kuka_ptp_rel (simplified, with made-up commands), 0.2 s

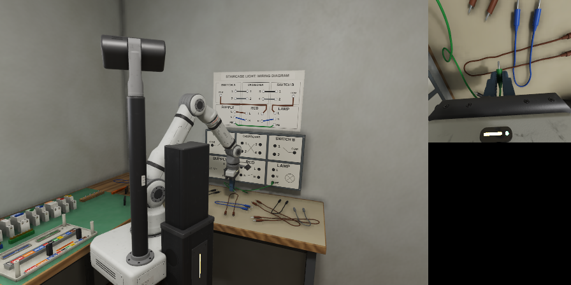R joints 97 27 108 8 39 61, 15 -522 79, 7 -10 -99, -28 95 -12, 10. Torso joints 480. Base. Camera -730 605 556, 61 -78 -16, -79 -62 2

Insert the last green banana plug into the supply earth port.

PTP_REL {A1 -2.05, A2 -0.62, A3 0.57, A4 1.56, A5 -3.66, A6 -16.16}
GRIP(0.0)
